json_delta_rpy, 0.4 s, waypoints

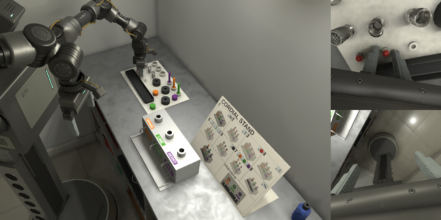R 381 -140 510, 0 0 -100, 0 -100 0, 110. L 310 672 28, 0 0 -100, 24 -97 0, 28. Base. Camera 752 -681 1171, -15 68 -72, 98 21 0

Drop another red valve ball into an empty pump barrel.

{"right": {"position": {"x": -0.3, "y": -0.3, "z": 0.0}}, "left": {"position": {"x": -0.5, "y": 0.1, "z": -0.4}, "rotation": {"roll": 0.0, "pitch": -0.1, "yaw": 0.0}, "grip": 0.00}, "base": {"forward": 0.1, "left": 0.0, "turn_left": 0.0}}
